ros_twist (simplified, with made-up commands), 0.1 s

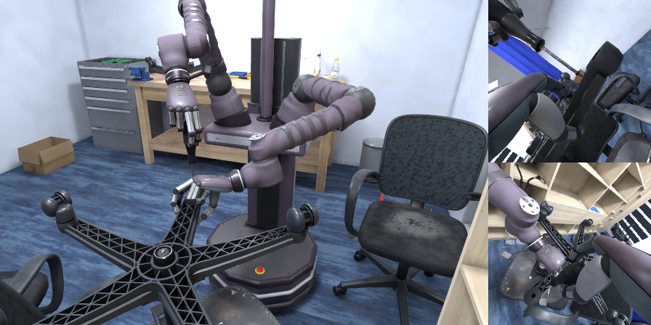R 647 -13 1073, -1 0 -100, 78 63 -1, 27, tips 9 20 139, 24 60 140, 7 64 140, -9 37 57, -23 36 52. L 723 2 884, 46 -45 -77, -19 80 -58, 44, tips 15 -9 140, 25 -66 141, 5 -70 141, -9 -36 58, -23 -36 52. Camera 1365 404 1370, -86 -32 -41, -34 94 0

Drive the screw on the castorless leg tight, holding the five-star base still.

right_twist: {linear: {x: 0.008, y: 0.002, z: -0.001}, angular: {x: 0.02, y: -0.04, z: -1.35}}
right_gripper: {position: 0.012}
right_thumb: {thumb_x: 0.000, thumb_y: 0.000, thumb_z: 0.000}
right_index: {index_x: 0.000, index_y: 0.000, index_z: 0.000}
right_middle: {middle_x: 0.000, middle_y: 0.000, middle_z: 0.000}
right_ring: {ring_x: 0.000, ring_y: 0.000, ring_z: 0.000}
right_little: {little_x: 0.000, little_y: 0.000, little_z: 0.000}
left_twist: {linear: {x: 0.000, y: 0.001, z: 0.000}, angular: {x: 0.00, y: 0.00, z: 0.00}}
left_gripper: {position: 0.029}
left_thumb: {thumb_x: 0.000, thumb_y: 0.000, thumb_z: 0.000}
left_index: {index_x: 0.000, index_y: 0.000, index_z: 0.000}
left_middle: {middle_x: 0.000, middle_y: 0.000, middle_z: 0.000}
left_ring: {ring_x: 0.000, ring_y: 0.000, ring_z: 0.000}
left_little: {little_x: 0.000, little_y: 0.000, little_z: 0.000}
